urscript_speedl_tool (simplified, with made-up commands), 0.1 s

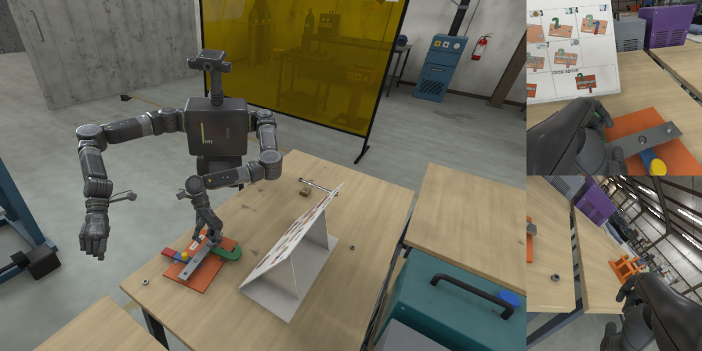R -467 722 578, -3 93 -38, 40 -33 -85, 21, tips 16 22 107, 17 72 108, 6 44 74, -10 40 66, -21 39 60. L -163 759 669, -19 85 -49, -92 2 39, 20, tips 16 -22 107, 17 -70 109, 6 -45 64, -10 -43 56, -22 -41 51. Base. Camera 818, 3 56 83, 100 -6 0

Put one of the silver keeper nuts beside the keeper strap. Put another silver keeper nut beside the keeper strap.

right: speedl(in_tool([0.000, 0.000, 0.000, 0.00, 0.00, 0.00]), a=5)
right: rq_move(200)
right: set_thumb([0.000, 0.000, 0.000])
right: set_index([0.000, 0.000, 0.000])
right: set_middle([0.000, 0.000, 0.000])
right: set_ring([0.000, 0.000, 0.000])
right: set_little([0.000, 0.000, 0.000])
left: speedl(in_tool([-0.058, -0.109, -0.204, 0.08, -0.15, 0.36]), a=5)
left: rq_move(186)
left: set_thumb([0.008, -0.016, 0.000])
left: set_index([0.000, 0.000, 0.000])
left: set_middle([0.000, 0.000, 0.000])
left: set_ring([0.000, -0.018, 0.023])
left: set_little([0.000, 0.000, 0.000])
set_base([0.000, 0.000, 0.00])
